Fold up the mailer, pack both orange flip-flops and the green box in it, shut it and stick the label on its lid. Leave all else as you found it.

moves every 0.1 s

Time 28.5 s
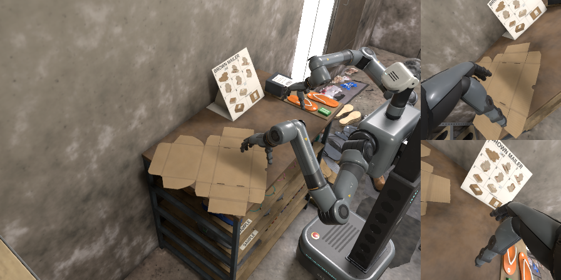C543 R603776613500600501433500575096t517487622i529606624m506607625r482607621e690735650 L548764512499600500567500425096t517513622i529394623m506393625r482393621e612777448

hold
R500498500 L500498500
R500494500e500494500 L500494500e500494500
R500488500e500488500 L500489500e501488500
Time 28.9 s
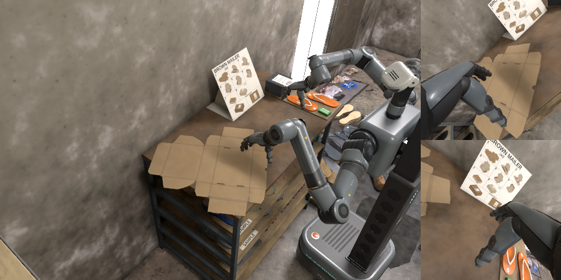C543 R603775613500600500433500575096t517487622i529606624m506607625r482607621e690734649 L548763512499600500567500425096t517513622i529394623m506393625r482393621e611776448

R501483500e500483500 L501483500e501483500
R501479500e500480500 L501478500e500480500
R500475500e500477499 L501474500e498477501
R500475500e500477499 L500475500e498477501
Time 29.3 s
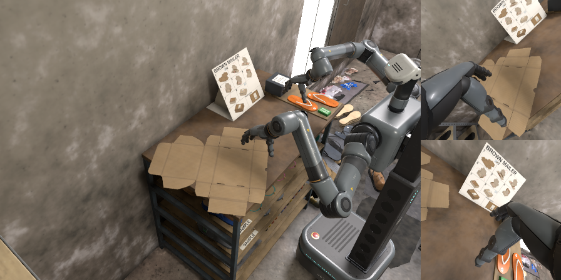C543 R603764613500600500433500575096t517487622i529606624m506607625r482607621e690725649 L548752512499600500567500425096t517513622i529394623m506393625r482393621e611767448

R500477500e500478500 L500477500e499478500
R500478500e500479500 L500479500e500479500
R501479500e500479500 L500479500e500479500
R501479500e500479500 L500479500e500479500
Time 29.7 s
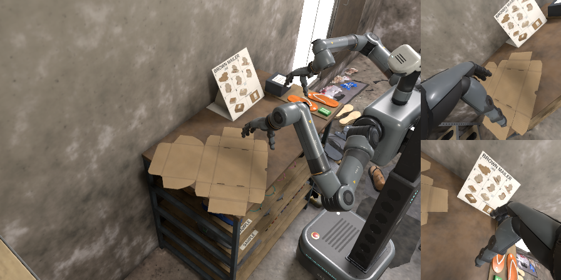C543 R603754613500600500433500575096t517487622i529606624m506607625r482607621e690716649 L548743512499600500567500425096t517513622i529394623m506393625r482393621e611757448

R500479500e500479500 L500479501e500479500
R500480500e500479500 L501479501e500479500
R500480500e500479500 L501479500e500479500
R500480501e500480500 L500480500e501480500
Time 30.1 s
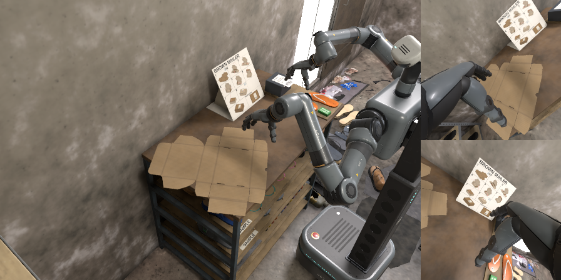C543 R603745613500600500433500575096t517487622i529606624m506607625r482607621e690706649 L548733512499600500567500425096t517513622i529394623m506393625r482393621e611748448

R500479501e500479500 L500479500e500479500
R500479500e500479500 L500479500e500479500
R501480500e500480500 L500480500e501480500
R501480500e500480500 L500480500e501480500
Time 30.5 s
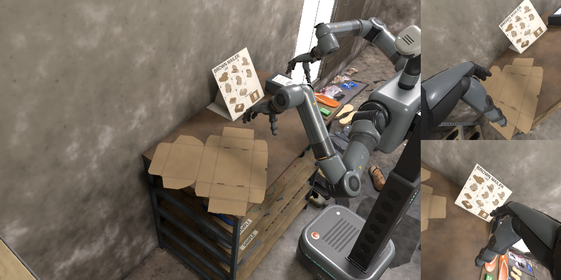C543 R603736613500600501433500575096t517487622i529606624m506607625r482607621e690697649 L548724512499600500567500425096t517513622i529394623m506393625r482393621e611738448

R500480500e500479500 L501480500e501480500
R500483500e500480500 L501483500e502481499
R500488500e500485501 L500488500e503485499
R500494500 L500494500
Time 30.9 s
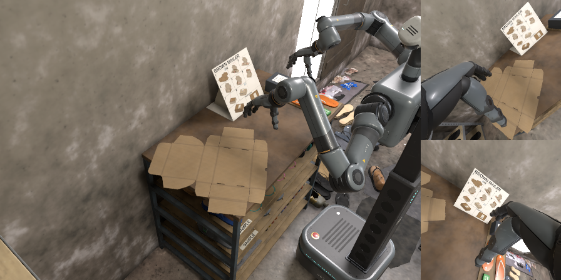C543 R603729613500600501433500575096t517487622i529606624m506607625r482607621e690689650 L548717512499600500567500425096t517513622i529394623m506393625r482393621e612730448

R500498500
hold
hold
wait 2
B500500498
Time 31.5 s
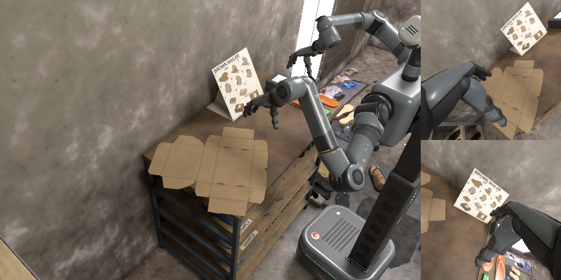C543 R603729613500600501433500575096t517487622i529606624m506607625r482607621e690688650 L548717512499600500567500425096t517513622i529394623m506393625r482393621e612730448

B500500492
B500500483
B500500474
B500500466
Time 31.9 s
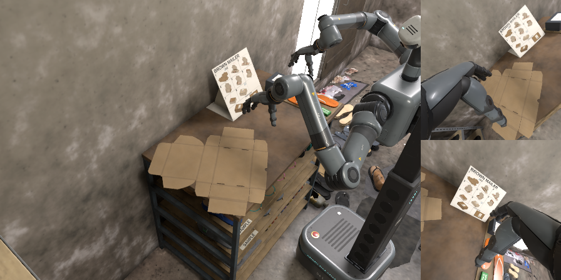C543 R606729617500600501437500577096t517487622i529606623m506607625r482607621e695688650 L547718518499600500563500423096t517513622i529394623m506393625r482393621e608730451

R502500502 L501499502 B500500459
B500500452
B500500447
L500500501 B500500441
